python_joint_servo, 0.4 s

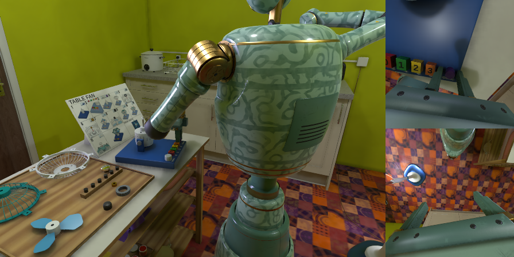R joints 49 117 -25 136 -96 111 -151, 235 -400 401, 0 0 -100, 57 82 1, 110. L joints 34 25 -44 96 82 -124 -43, 432 170 55, 0 -1 -100, 77 -64 1, 33. Torso joints 397. Base. Camera -585 618 573, 82 -42 -38, -46 -89 0
right.servo_j([0.864, 2.050, -0.443, 2.382, -1.679, 1.929, -2.632])
right.gripper.move(0.110)
left.servo_j([0.591, 0.434, -0.769, 1.676, 1.426, -2.171, -0.755])
left.gripper.move(0.033)
torso.move(0.397)
base.move(0.000, 0.000, 0.000)

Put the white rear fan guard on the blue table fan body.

left.servo_j([0.676, 0.481, -0.793, 1.776, 1.629, -2.322, -0.576])
